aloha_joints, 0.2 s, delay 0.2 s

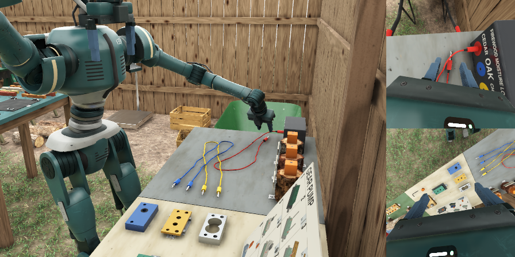R joints 142 44 -106 101 -50 104 -123, 371 -198 501, 0 0 -100, 0 100 0, 110. L joints 36 57 -44 68 -149 81 98, 462 609 66, 1 57 -82, 100 -1 0, 46. Torso joints 468. Base. Camera 1039 -828 626, -53 78 -35, 83 56 -1
[0.632, 0.998, -0.766, 1.187, -2.598, 1.414, 1.711, 0.42, 2.479, 0.769, -1.855, 1.766, -0.873, 1.810, -2.153, 1.00, 0.468, 0.000, 0.000, 0.000]

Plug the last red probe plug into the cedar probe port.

[0.636, 0.965, -0.776, 1.138, -2.616, 1.395, 1.721, 0.20, 2.478, 0.768, -1.855, 1.764, -0.873, 1.810, -2.154, 1.00, 0.468, 0.000, 0.000, 0.000]
